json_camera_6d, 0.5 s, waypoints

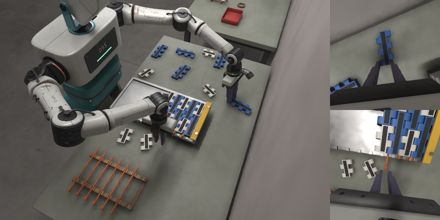R -22 131 1034, 0 60 80, 91 34 -25, 20. L 344 -61 1238, 14 67 73, -63 63 -46, 38. Base. Camera 1827, 0 -59 -80
{"right": {"position": [-0.022, 0.131, 1.034], "rotation": [0.424, -0.728, 0.538, 0.906, 0.339, -0.255], "gripper": 0.020}, "left": {"position": [0.344, -0.061, 1.238], "rotation": [0.762, 0.395, -0.513, -0.632, 0.625, -0.458], "gripper": 0.038}, "base": [0.000, 0.000, 0.000]}

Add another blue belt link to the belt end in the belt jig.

{"right": {"position": [-0.022, 0.130, 1.034], "rotation": [0.424, -0.728, 0.539, 0.906, 0.339, -0.255], "gripper": 0.000}, "left": {"position": [0.327, -0.099, 1.185], "rotation": [0.730, 0.425, -0.536, -0.670, 0.600, -0.437], "gripper": 0.028}, "base": [0.000, 0.000, 0.000]}
